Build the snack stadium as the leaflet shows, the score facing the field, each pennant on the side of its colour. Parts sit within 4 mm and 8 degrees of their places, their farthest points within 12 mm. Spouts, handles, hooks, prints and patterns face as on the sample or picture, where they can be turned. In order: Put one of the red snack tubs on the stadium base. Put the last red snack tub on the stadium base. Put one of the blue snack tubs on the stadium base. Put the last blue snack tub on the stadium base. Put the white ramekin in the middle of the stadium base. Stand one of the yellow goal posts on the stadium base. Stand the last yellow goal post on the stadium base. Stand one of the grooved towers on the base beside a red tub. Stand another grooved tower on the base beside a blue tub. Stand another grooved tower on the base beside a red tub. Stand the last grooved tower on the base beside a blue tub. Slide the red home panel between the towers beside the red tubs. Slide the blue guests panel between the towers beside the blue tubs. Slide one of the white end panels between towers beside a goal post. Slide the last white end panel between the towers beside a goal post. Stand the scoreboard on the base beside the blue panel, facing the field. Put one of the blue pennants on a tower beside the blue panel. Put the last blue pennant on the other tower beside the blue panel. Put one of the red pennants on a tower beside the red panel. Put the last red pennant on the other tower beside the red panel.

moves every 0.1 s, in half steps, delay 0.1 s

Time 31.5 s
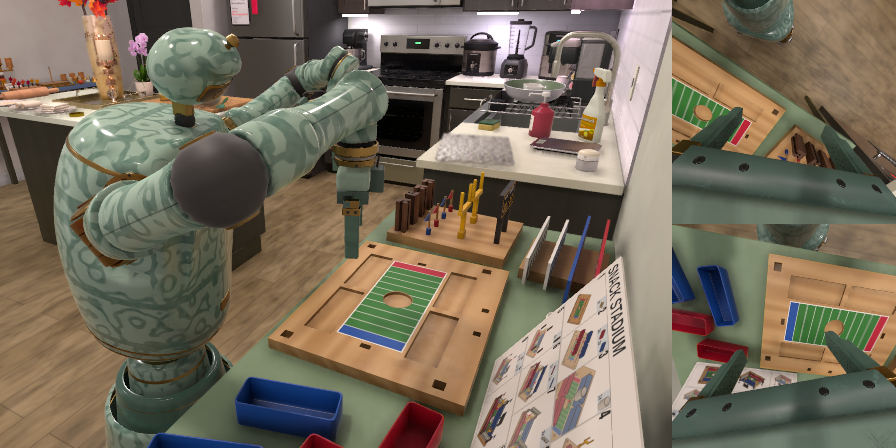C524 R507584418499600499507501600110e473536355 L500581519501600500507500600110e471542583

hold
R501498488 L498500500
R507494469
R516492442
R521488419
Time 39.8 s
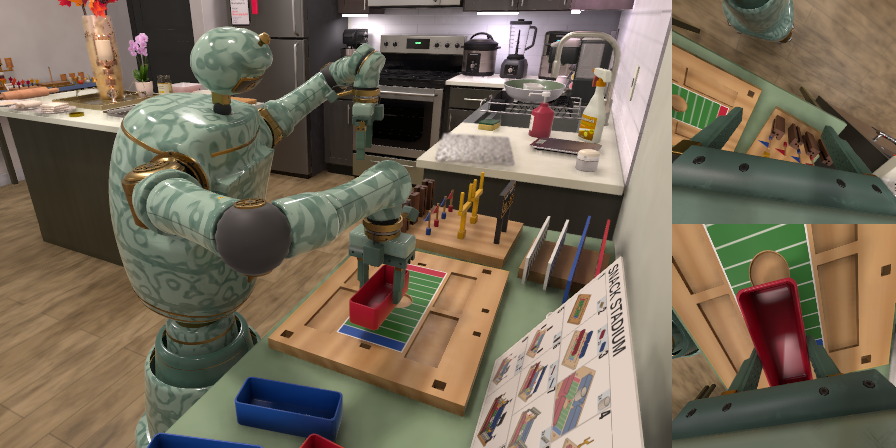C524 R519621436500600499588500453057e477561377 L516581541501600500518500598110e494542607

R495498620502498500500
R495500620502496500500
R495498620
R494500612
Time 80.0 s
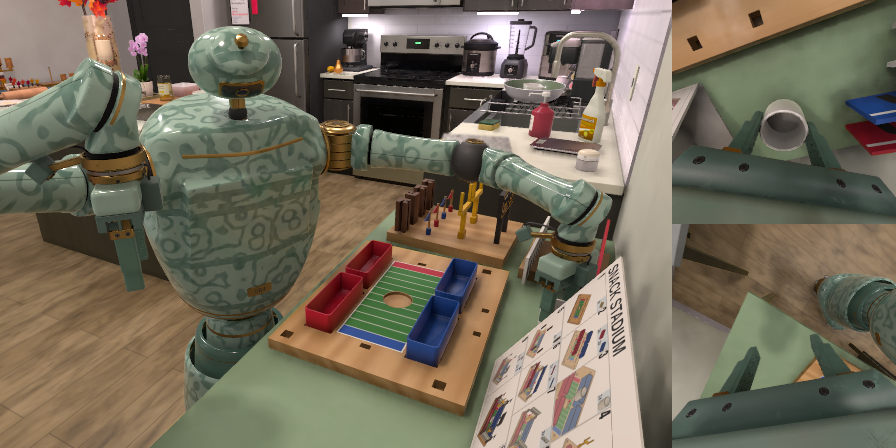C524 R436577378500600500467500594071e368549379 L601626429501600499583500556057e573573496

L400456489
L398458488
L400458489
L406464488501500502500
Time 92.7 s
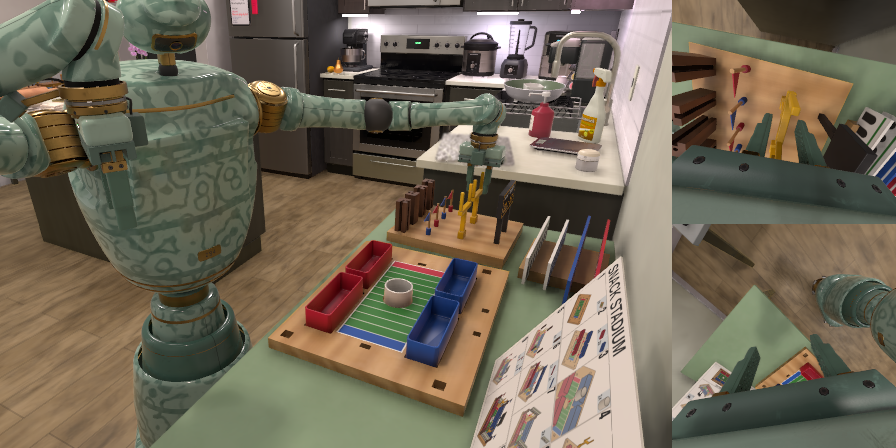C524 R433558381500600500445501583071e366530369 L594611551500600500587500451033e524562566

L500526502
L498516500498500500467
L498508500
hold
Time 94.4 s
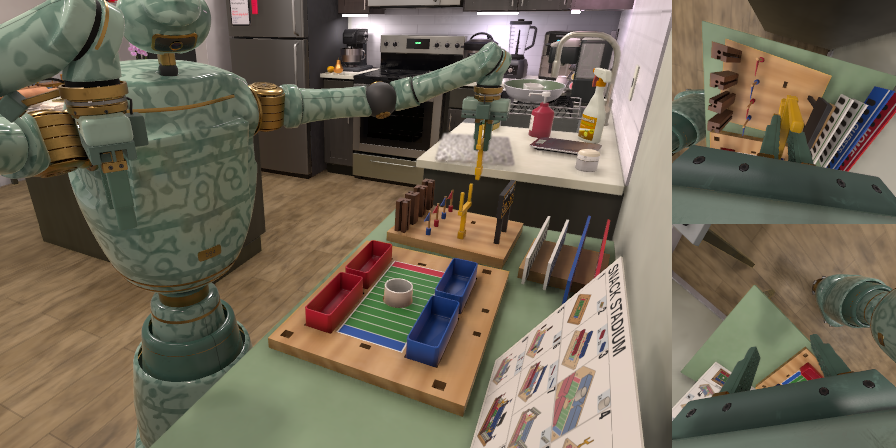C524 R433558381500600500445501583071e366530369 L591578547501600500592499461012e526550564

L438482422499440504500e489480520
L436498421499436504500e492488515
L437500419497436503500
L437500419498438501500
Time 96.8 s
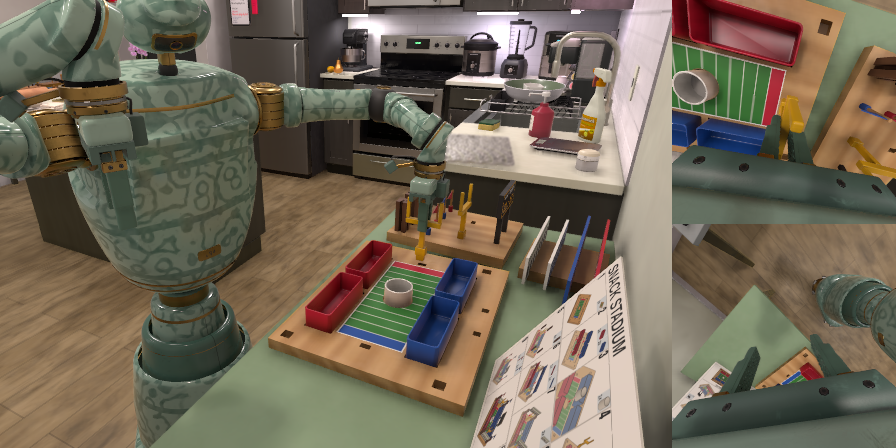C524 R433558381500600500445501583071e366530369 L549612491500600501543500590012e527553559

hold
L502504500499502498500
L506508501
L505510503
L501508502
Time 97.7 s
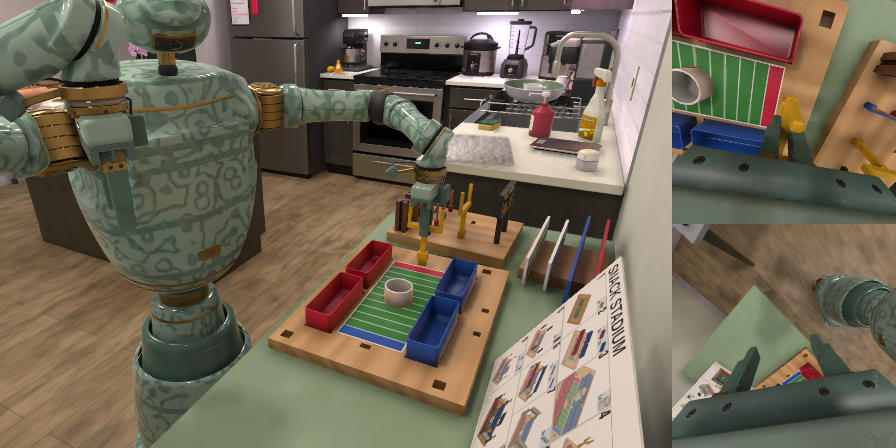C524 R433558381500600500445501583071e366530369 L550615491501600500544500590012e527554559

L500518502
L500520502
L500522502
L500522502
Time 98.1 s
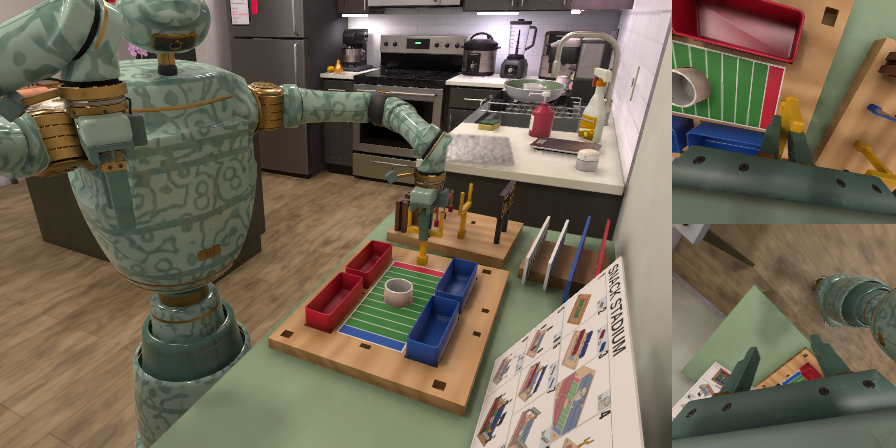C524 R433558381500600500445501583071e366530369 L550618491501600500544500590012e527555559

L498520501
hold
hold
L498508501
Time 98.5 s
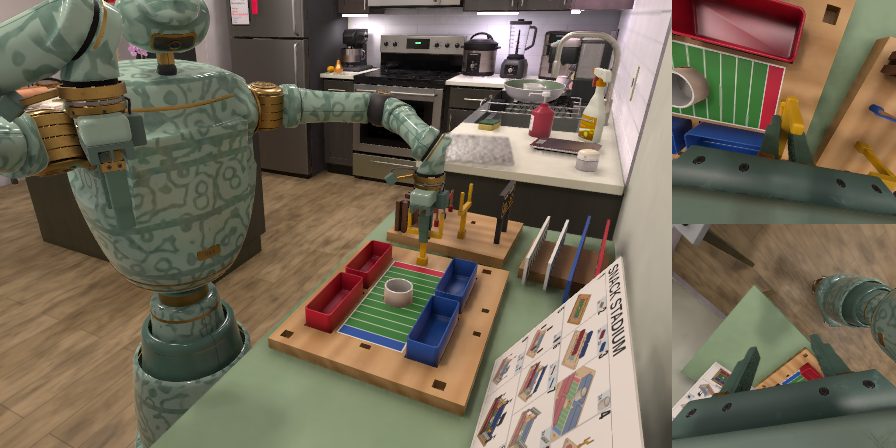C524 R433558381500600500445501583071e366530369 L550618491502600500544500590012e527556559

L498500501500500502515
hold
L500498502
L500496500
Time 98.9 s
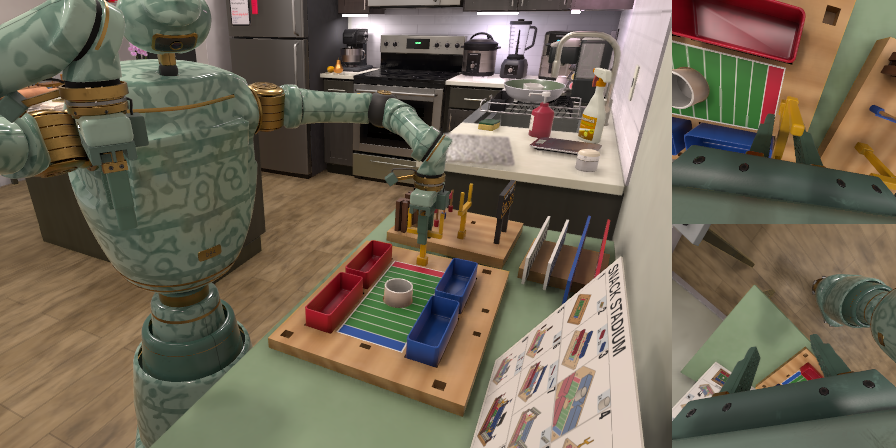C524 R433558381500600500445500583071e366530369 L550619491501600499544500590027e527556559

L500494500
L500480500
L500462500
L498446500
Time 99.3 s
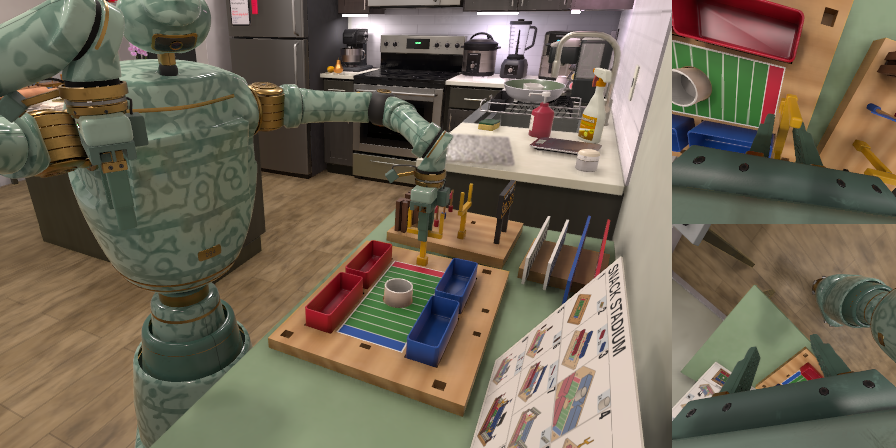C524 R433558381500600500445501583071e366530369 L550616491501600499544500590027e527555560

L501436502500502500500
L509430512500514500500
L519430523502530500506
L529454535502544500500
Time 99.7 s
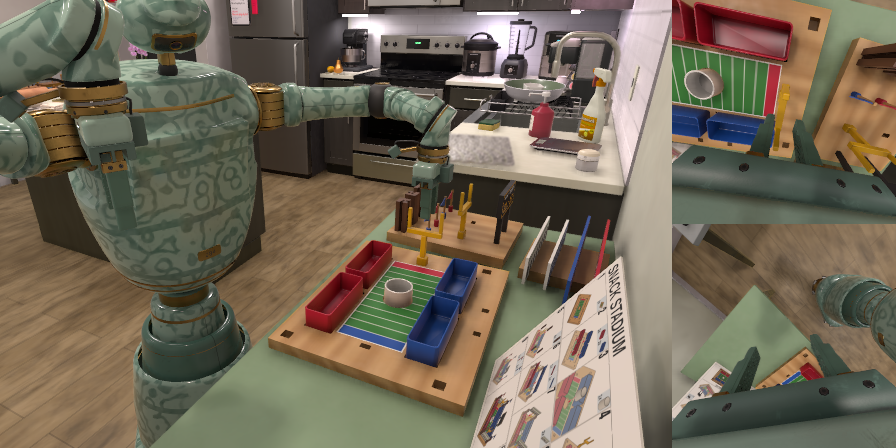C524 R433558381500600500445500583071e366530369 L552601493501600499551500586030e527551561

L538480542500556500500
L540492546500562500500
L540494548500562500500
L540492546500562500500
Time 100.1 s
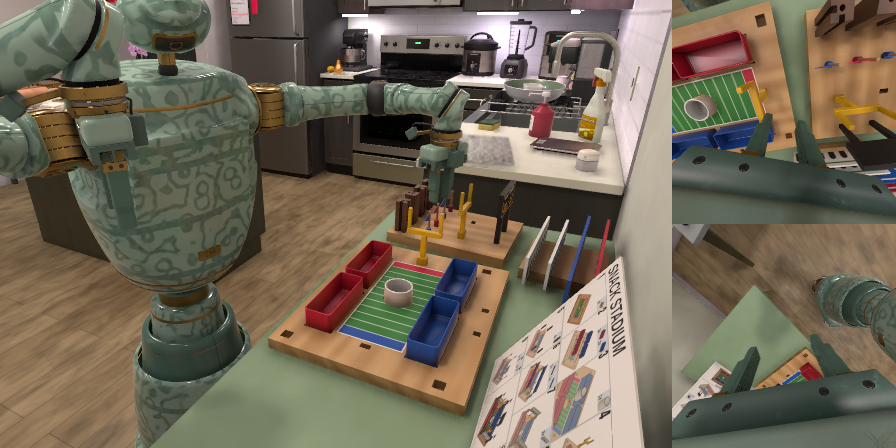C524 R433558381500600500445501583071e366530369 L560597502500600499581500558033e525550565

L542492547500562498500
L540494546500562498500
L540494548500562498500
L540494546500562498500
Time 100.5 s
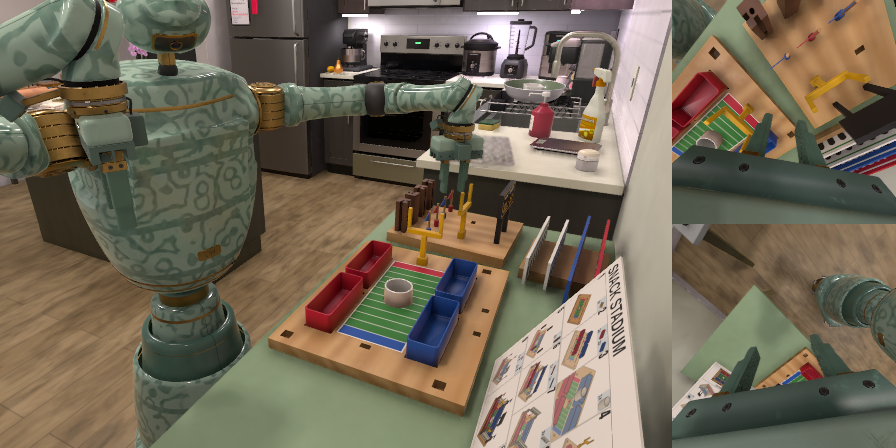C524 R433558381500600500445501583071e366530369 L569595512500600499599500515033e524551568

L540494546500562498500
L540504546500562500500
L537516544500560500500
L529538534500548498500
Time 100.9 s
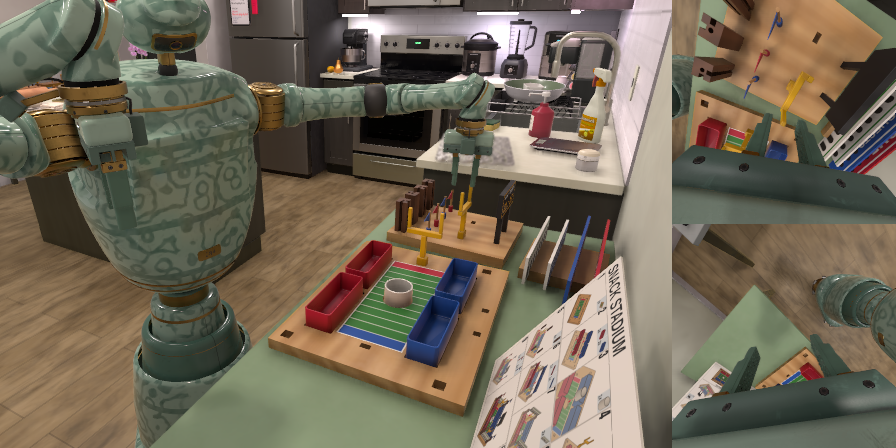C524 R433558381500600500445501583071e366530369 L578595522499600499595500470033e524552569

L519556523500532498500
L509556512500516498500
L503542505
L500522502
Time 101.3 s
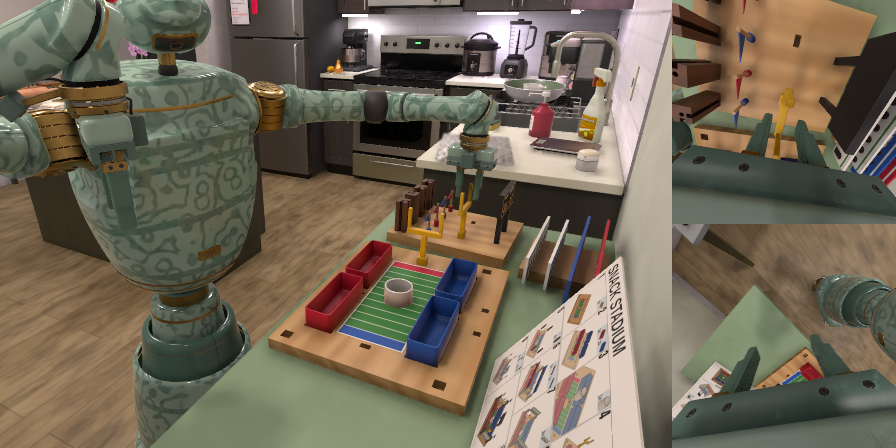C524 R433558381500600500445501583071e366530369 L581606527500600500587500451033e523556569

hold
hold
hold
hold
L496510499
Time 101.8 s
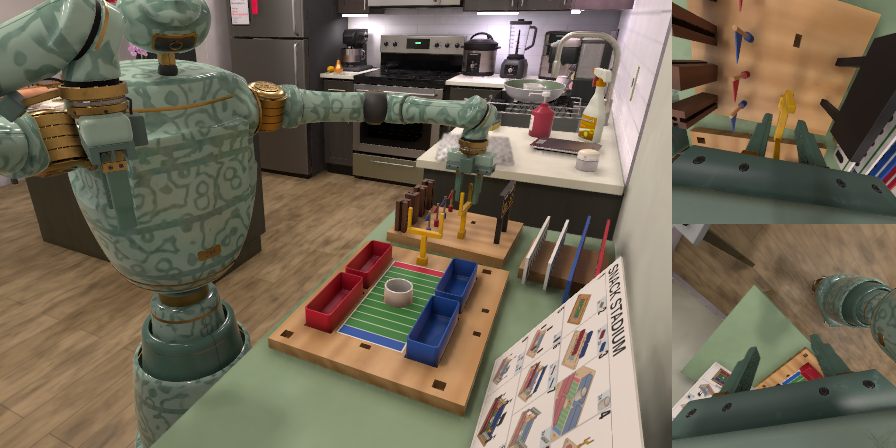C524 R433558381500600500445501583071e366530369 L581608527500600499587500451033e523557569

L494522499502500500500
L494532499
L496534499
L500528502
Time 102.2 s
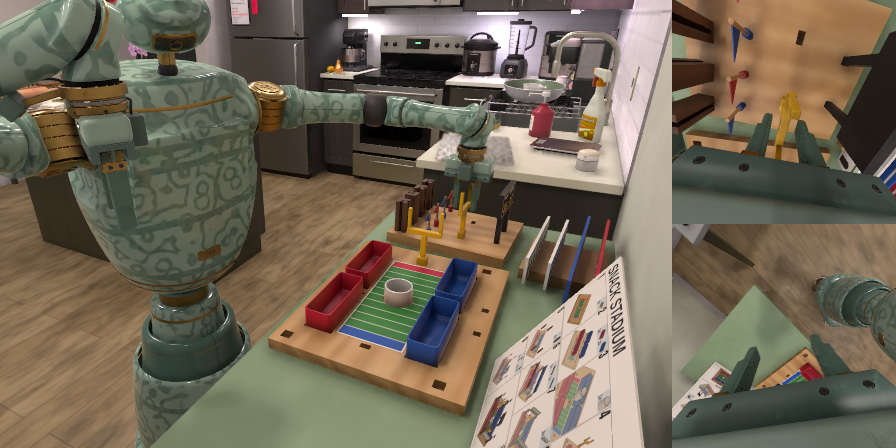C524 R433558381500600500445501583071e366530369 L580613526500600500587501451033e523558569

L500518502500500498467
L500508500
hold
hold
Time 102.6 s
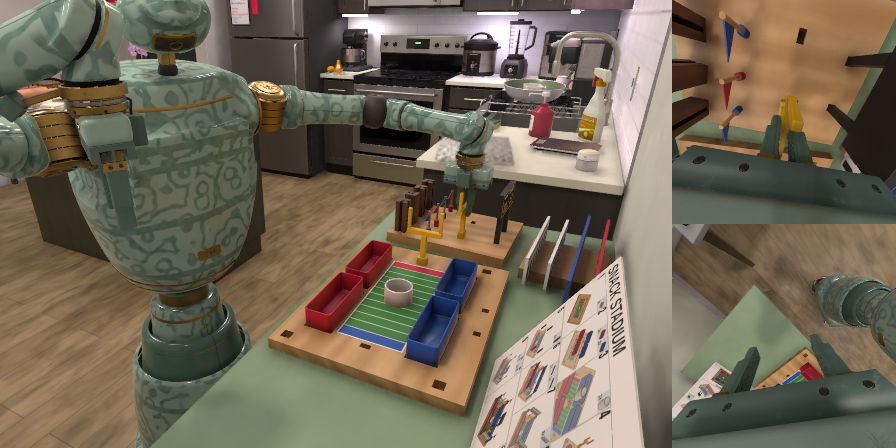C524 R433558381500600500445501583071e366530369 L581617527501600501587500451012e523559569

L498496500
L498482500
L500462502
L500440502
L500422500
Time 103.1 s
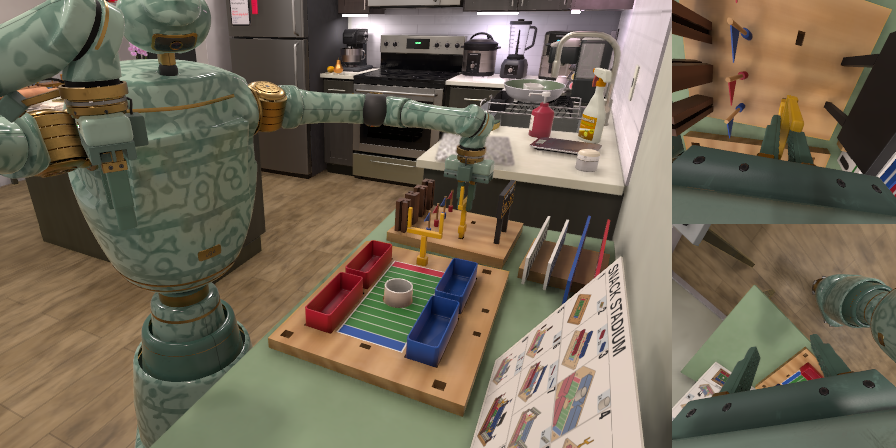C524 R433558381500600500445500583071e366530369 L581611527501600501587500451012e523558570

L500402500
L499390498
L493388488500504502500
L484392474500510502500
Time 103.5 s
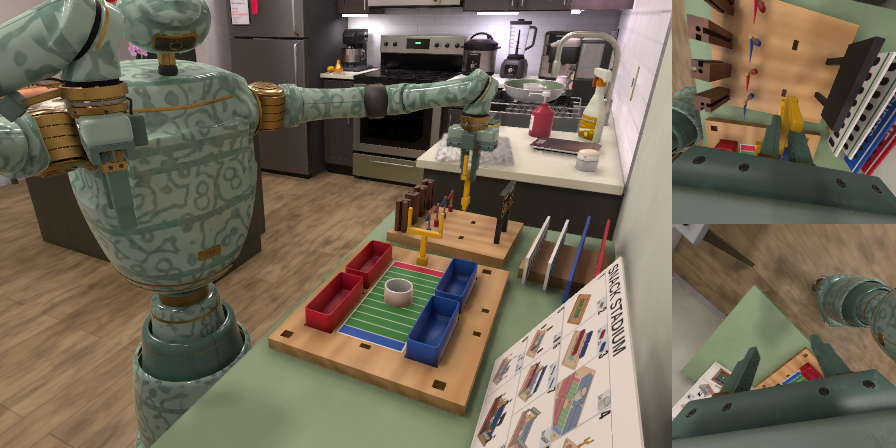C524 R433558381500600499445501583071e366530369 L580590526501600500587499450012e524553569

L467414447502520500500
L452438423502530500500
L442466406500536502500
L435490399500540502500
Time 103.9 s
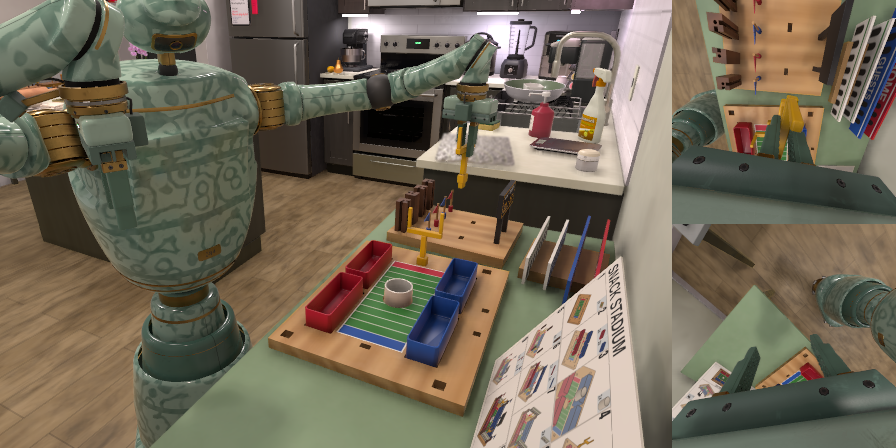C524 R433558381500600500445501583071e366530369 L573573513501600501577500436012e526546562

L434502394500542502500
L434506394500542502500e512490449
L432506394498542501500e511486445
L434504396498540500500
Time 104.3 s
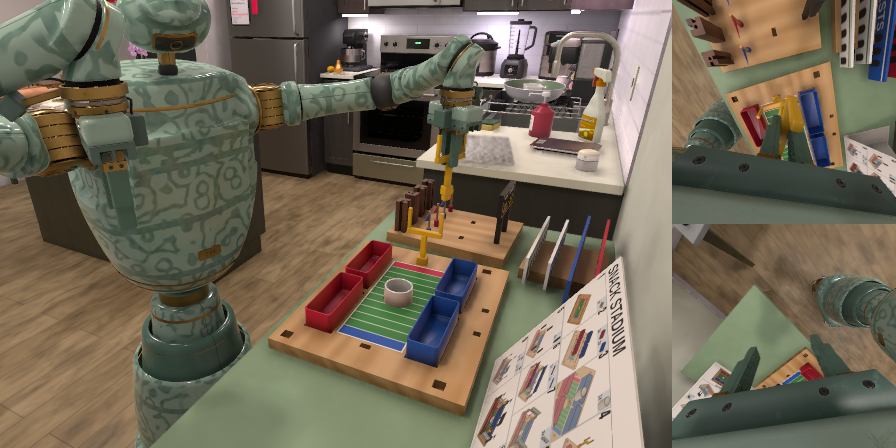C524 R433558381500600500445501583071e366530369 L559574490500600501554501416012e529544552

L434504394498540500500
L434504394500540502500
L434504394500542502500
L434504394498542500500
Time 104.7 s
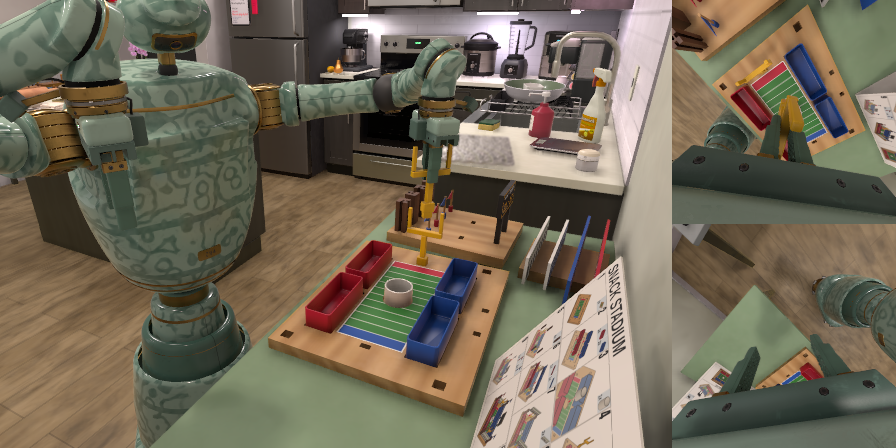C524 R433558381500600499445501583071e366530369 L545575467500600501525501403012e531542536

L436504397498540500500
L436504397498540500500
L436504397498540500500e473516397
L436506395498540501500
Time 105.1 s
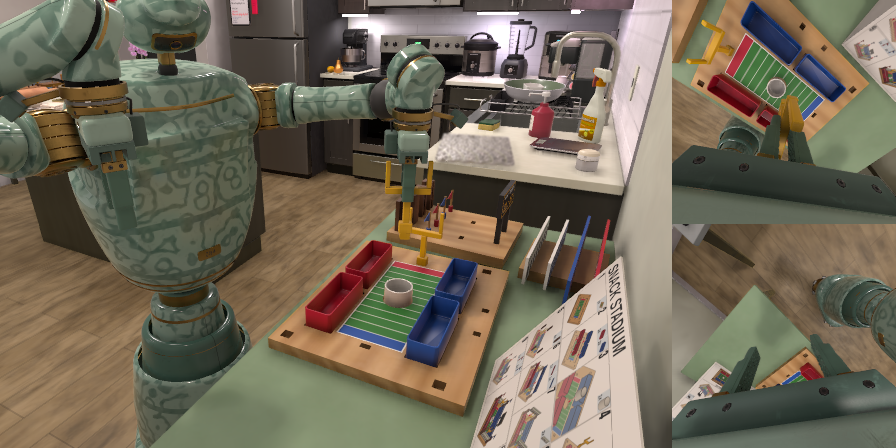C524 R433558381500600499445501583071e366530369 L531576444500600501495501400012e528543515

L438516397498540500500
L442526406498536500500
L454540426498530500500
L467550447498522500500
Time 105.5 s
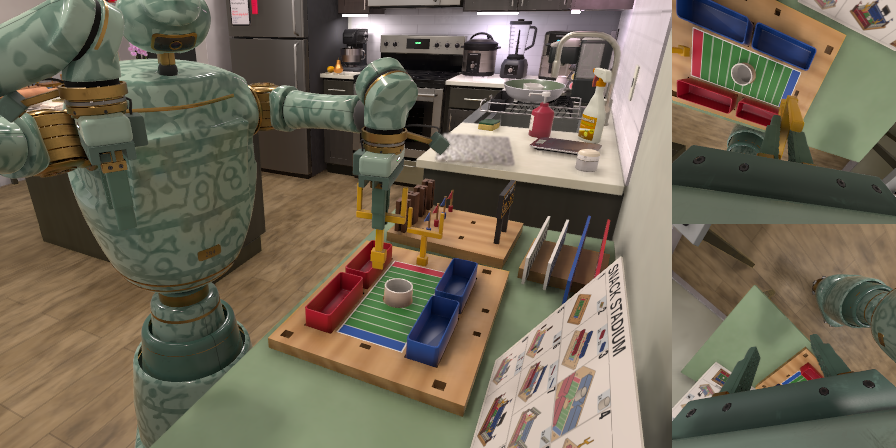C524 R433558381500600499445501583071e366530369 L518580423500600501467501406012e519547493

L479556466498514500500
L487560478498508500500
L493564488498504500500
L497568493498502500500e490558498
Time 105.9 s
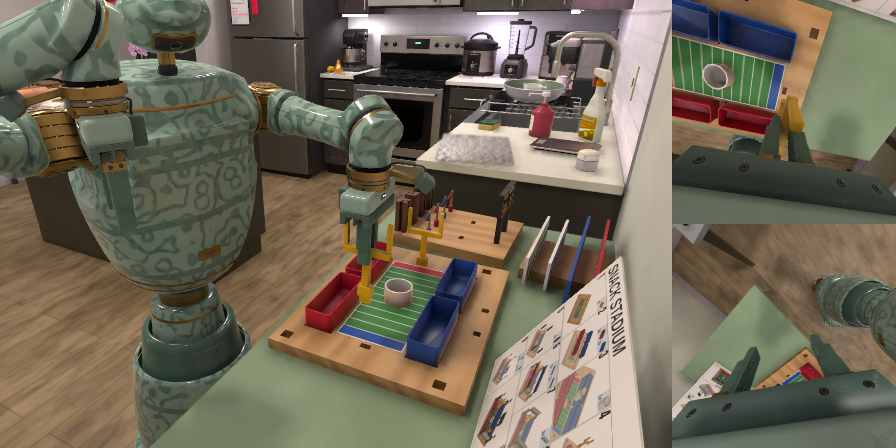C524 R433558381500600500445501583071e366530369 L513593416500600500457500410012e513556485

L499568498
L498566501
L498554501
L500544502
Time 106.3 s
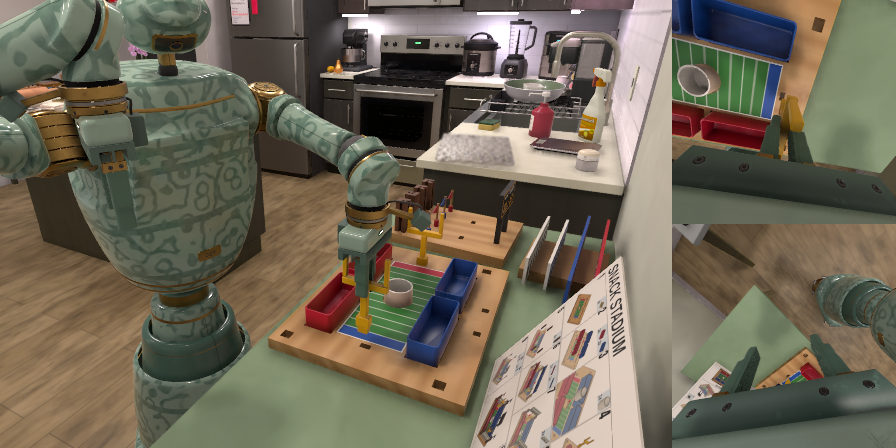C524 R433558381500600500445501583071e366530369 L513608415500600500457500410012e511568485

L500524500
L500506500
hold
hold
L503504505500502498500
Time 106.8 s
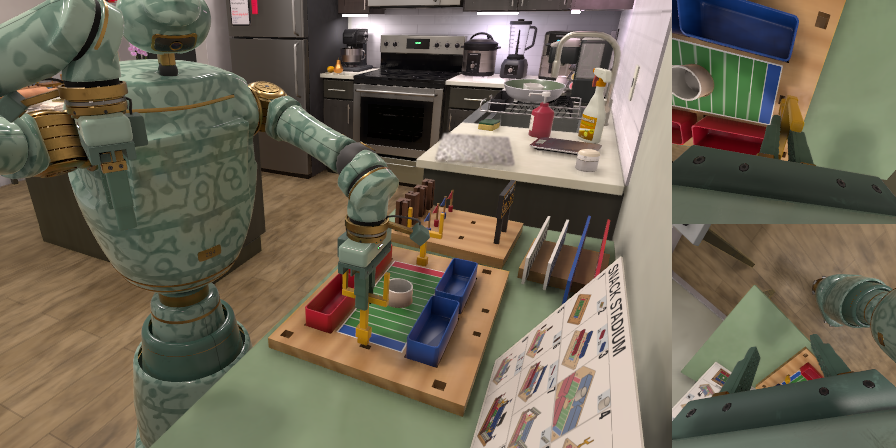C524 R433558381500600500445501583071e366530369 L513612415500600500457500410012e510572486

L504508507501502496500
L503510505
L500508502
L500508500
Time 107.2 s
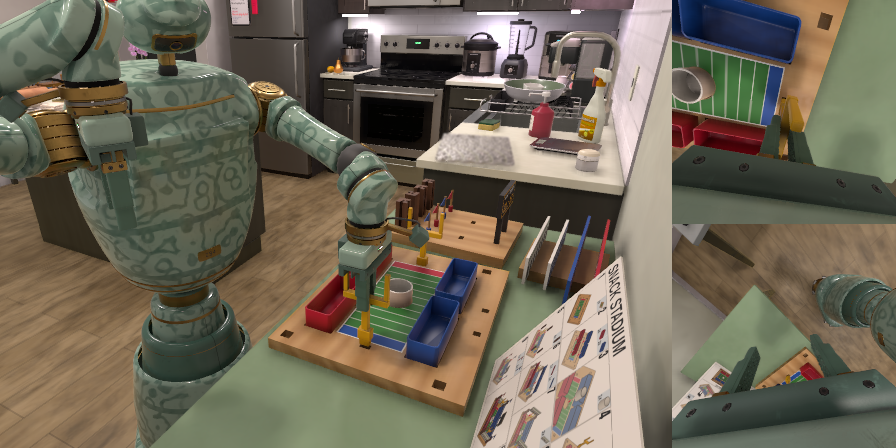C524 R433558381500600500445500583071e366530369 L514614416502600500456501410012e510573486

L500508500
L500510502
L498514501
L498518501
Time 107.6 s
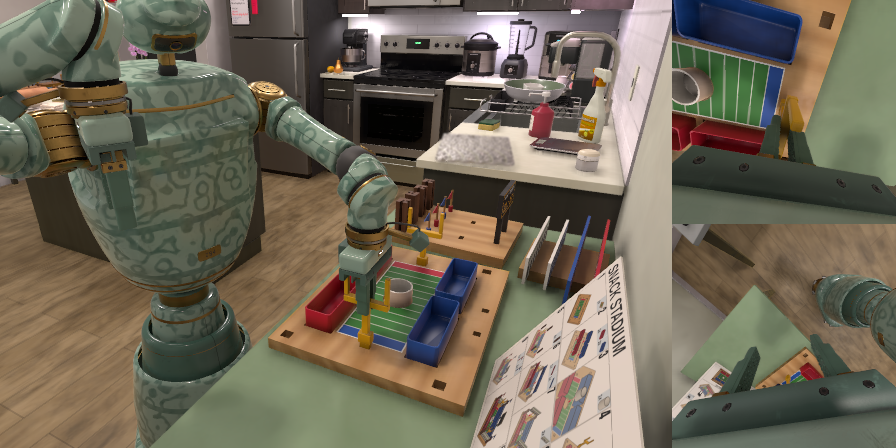C524 R433558381500600500445501583071e366530369 L514616416502600500456501410012e510574486

L500522500
L500524500
L500522500
L498522501
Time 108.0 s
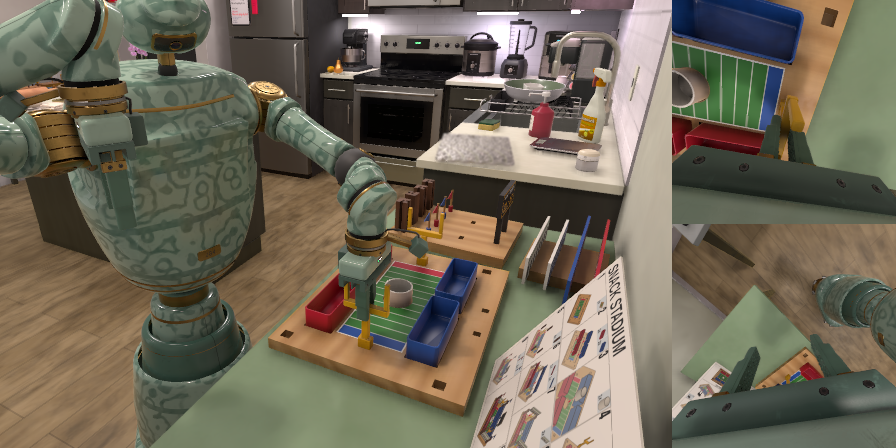C524 R433558381500600499445501583071e366530369 L514618416502600500456501410012e509575486

hold
hold
hold
L498510501
L498502501501500502515
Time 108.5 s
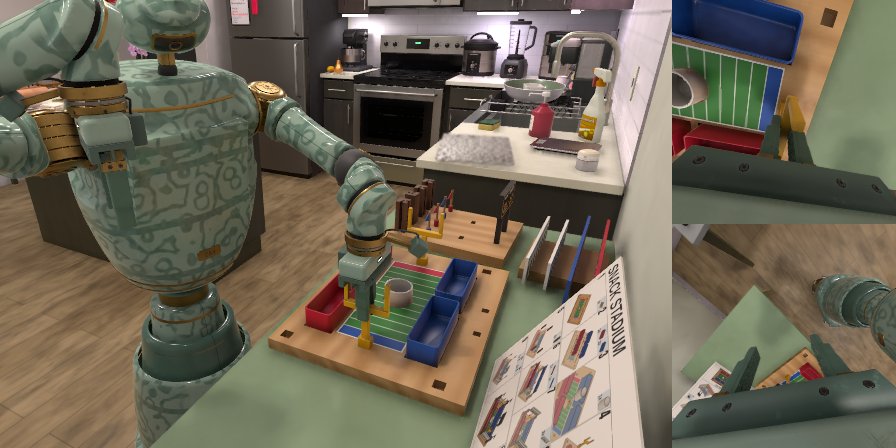C524 R433558381500600499445501583071e366530369 L514619416502600500456501410012e509576487

L498500501
L500500502500500500500
hold
L500494502
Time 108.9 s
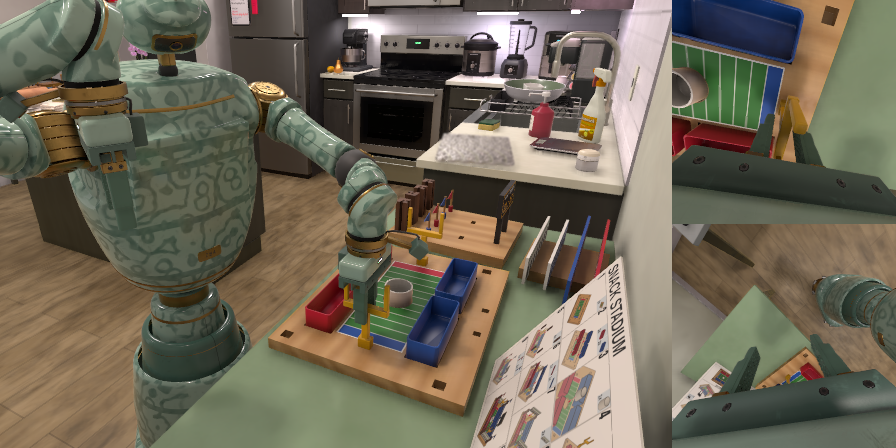C524 R433558381500600500445500583071e366530369 L514619416502600500456501410027e509576487

L498480500
L500460500
L500444502
L501436506500498500500
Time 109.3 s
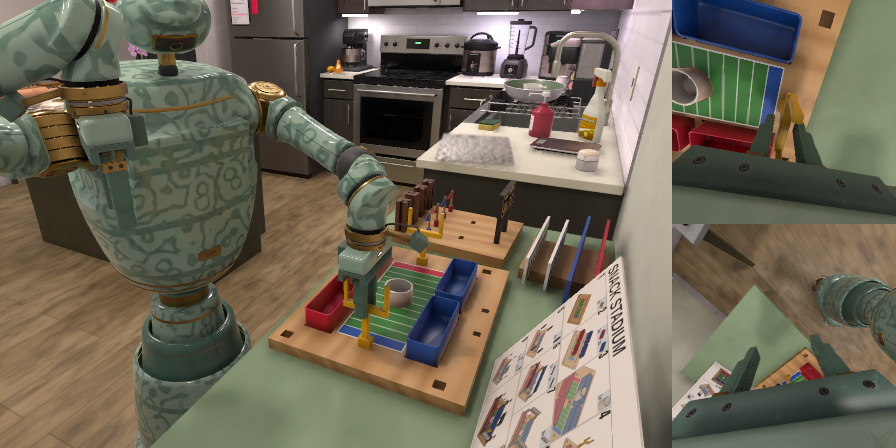C524 R433558381500600500445500583071e366530369 L514614416502600500456501410027e510573486

L506430526502490500500
L514434555502480500521
L521456585500470502500
L526482609500462502500
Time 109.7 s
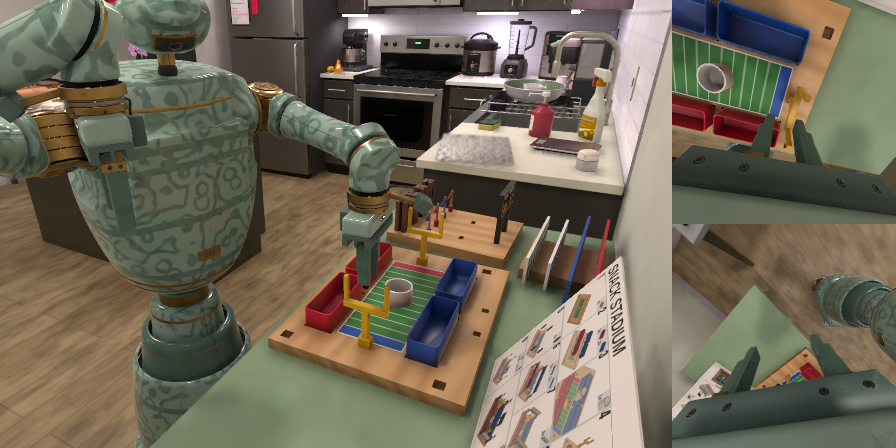C524 R433558381500600500445500583071e366530369 L515600421502600500463501407028e516564491

L528494619501460502500
L527496621501458502500
L527496621501458502500e532490618
L528496619501458502500e520490618
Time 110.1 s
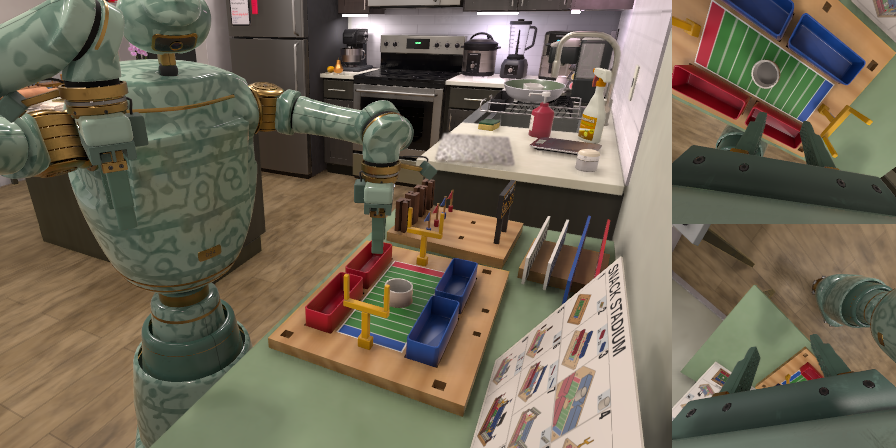C524 R433558381500600500445500583071e366530369 L521597446502600500491500400048e528560515

L529496620501458502500e511484622
L529494620502458500500e500484621
L529496622502456500500
L528496619501458502500
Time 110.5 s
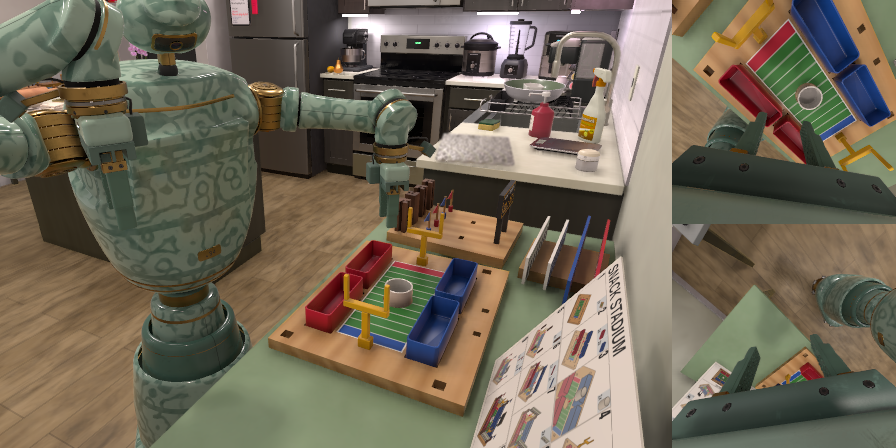C524 R433558381500600500445500583071e366530369 L527596471501600500522499403048e531558541

L528496619501458502500
L529494620501458502500
L529494622502458500500
L529496620502458500500
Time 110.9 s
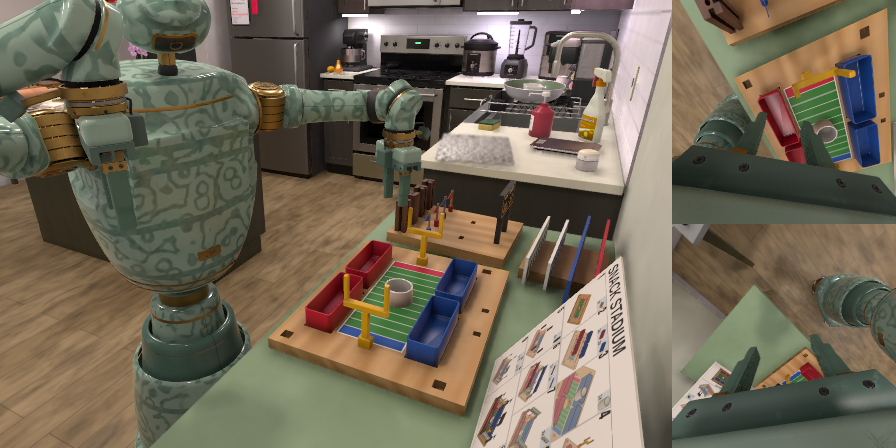C524 R433558381500600500445500583071e366530369 L533595497500600500552500414048e524554567

L529496620502456500500
L530498618500458500500
L526506609500462500500
L523522596502466500500
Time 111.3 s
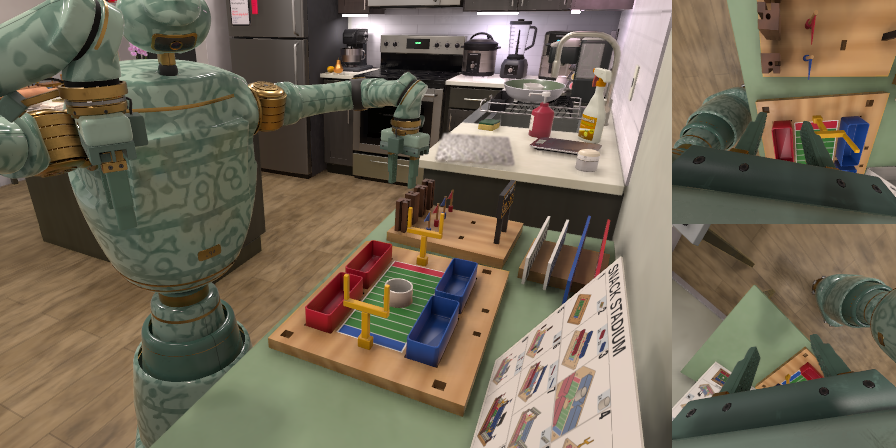C524 R433558381500600500445500583071e366530369 L539594522500600500576500435048e511549588

L517542568502476500500
L509558541500486500500
L504556517
L501544506
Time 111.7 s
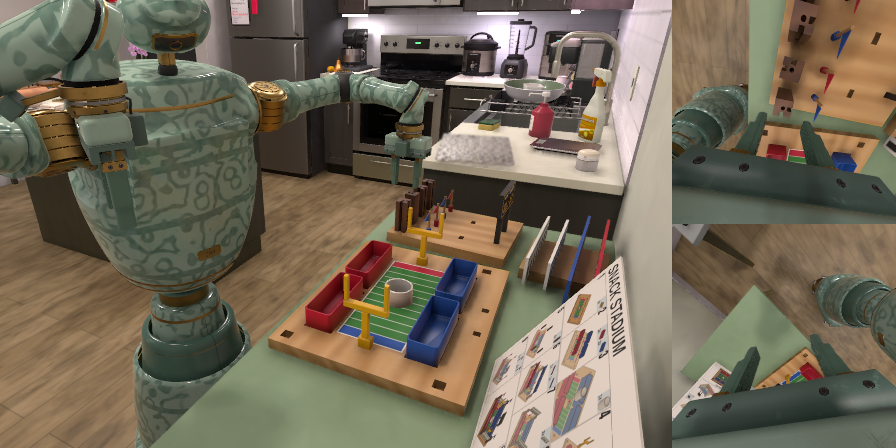C524 R433558381500600500445500583071e366530369 L543603538499600500587500450048e502546596

L498524500
L498506500
hold
hold
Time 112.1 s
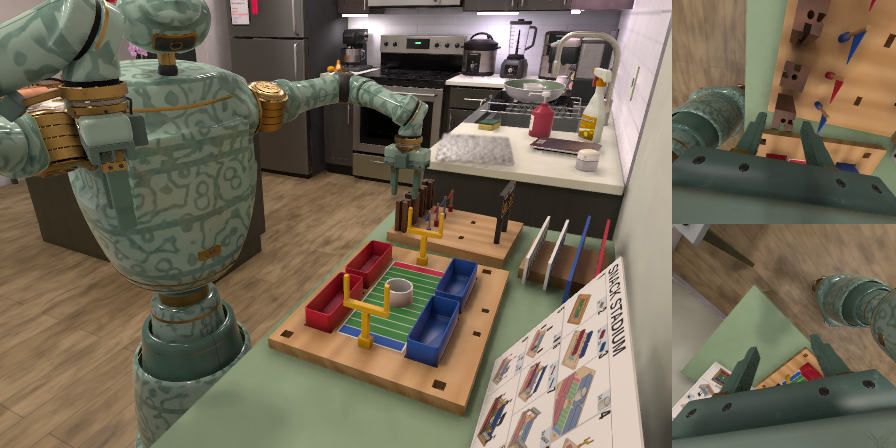C524 R433558381500600500445501583071e366530369 L543609538500600500587500451048e502547596

hold
hold
L500500500
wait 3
L499510498502500499500
L495522495
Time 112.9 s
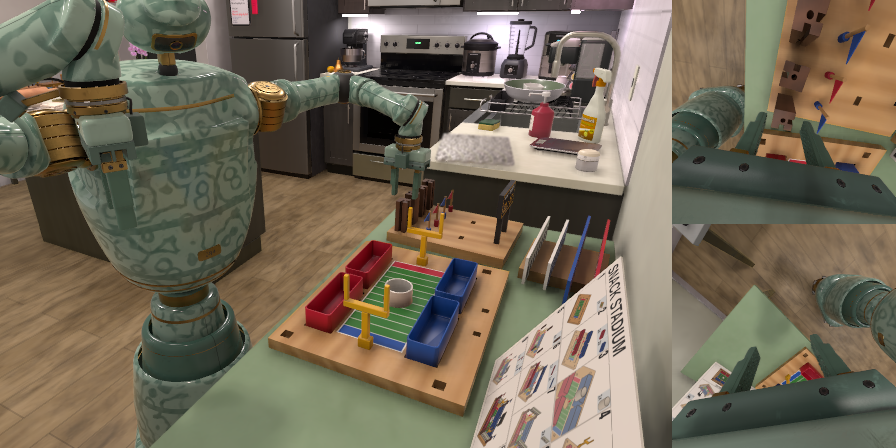C524 R433558381500600500445501583071e366530369 L543609538500600500587500451048e502547596

L497530495
L498534500
L500528502
L500518502500498500460
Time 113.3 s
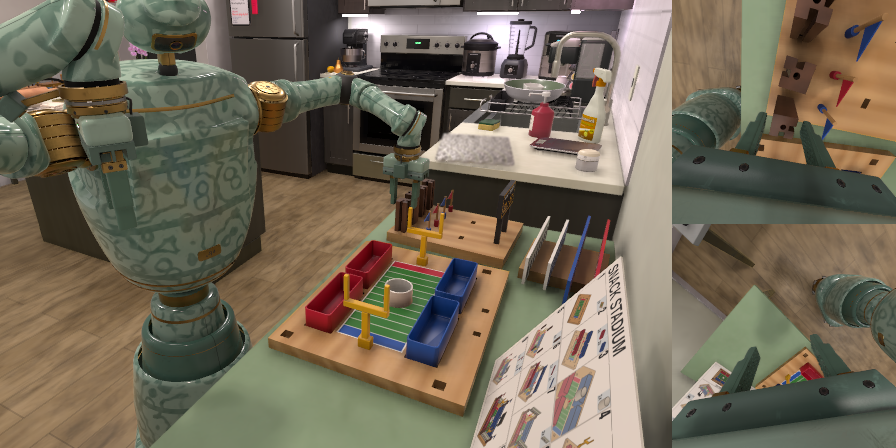C524 R433558381500600500445501583071e366530369 L543616538500600501587500451048e503547595

L500508500500498500460
L498502500500500500466
L498502500
L498500500
L498484500
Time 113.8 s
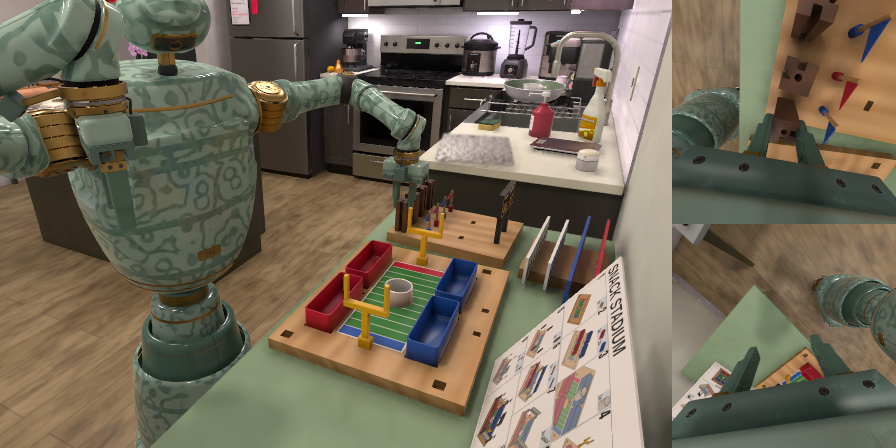C524 R433558381500600500445501583071e366530369 L543617538500600501587500451030e503548595

L500464500
L500440500
L495426495500498500500
L480434464500484500500
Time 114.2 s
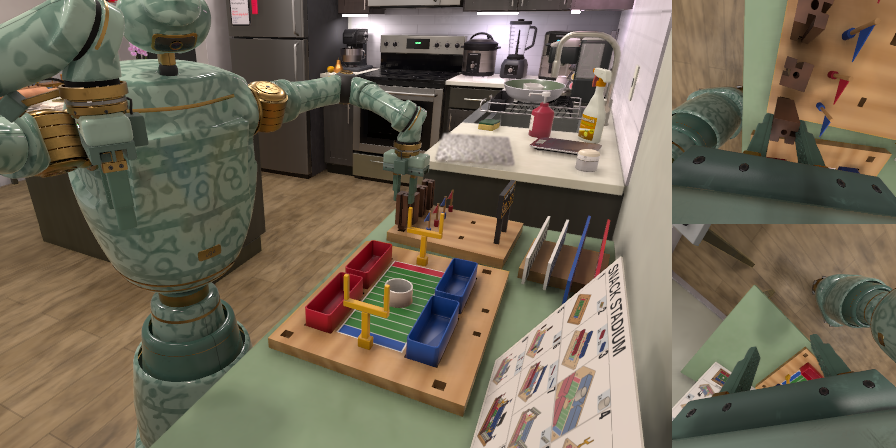C524 R433558381500600500445501583071e366530369 L543610537500600501587500451030e502547596

L461450431500472500500
L446472407500464502500
L440492398500458502500
L436500395500456502500e564528427
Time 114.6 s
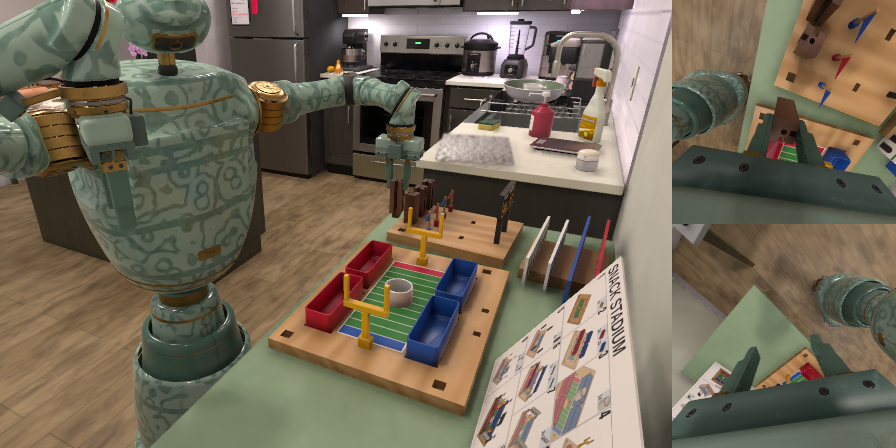C524 R433558381500600499445501583071e366530369 L535599525501600501595499467030e508549591

L438500395500456502500
L437498393500454500500
L437498393500454500500
L436498395500454502500
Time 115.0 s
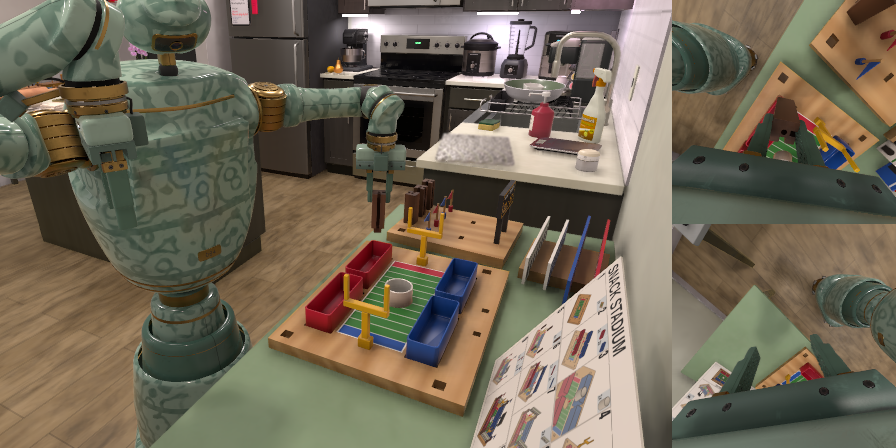C524 R433558381500600499445501583071e366530369 L522600501501600501600499500030e522554572

L436498395500454502500
L439500393498456500500
L439500393498456500500
L438498395498454501500
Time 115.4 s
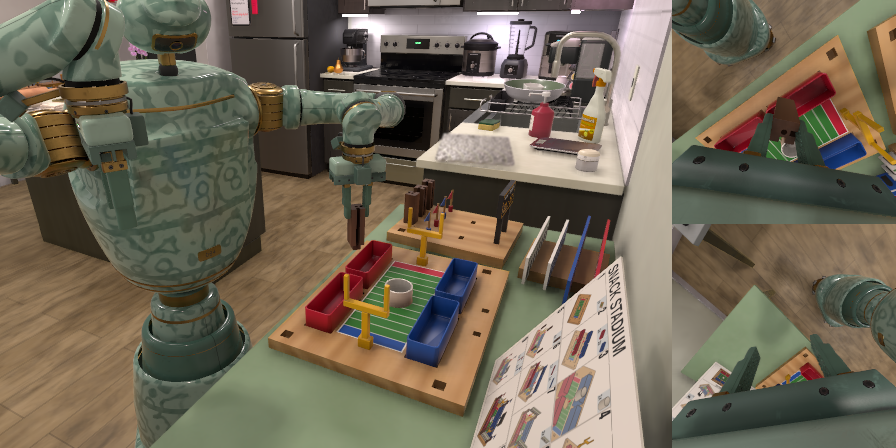C524 R433558381500600499445501583071e366530369 L509599478501600501595499533030e531554545

L439498393498454501500
L439500393498456500500e482484377
L439500393498456500500e472486383
L437500393498454501500e461486384
